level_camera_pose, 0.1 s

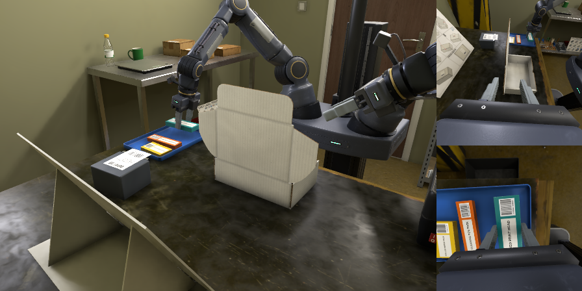R -137 464 1207, -17 98 12, 57 0 82, 49. L 246 237 682, -65 57 50, 61 0 79, 46. Base. Camera 515, 0 42 91, 100 1 0
R466616552483598512557500582049 L562559421435557550561500579046 B500500500

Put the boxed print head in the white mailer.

R467604550483598512555500584041
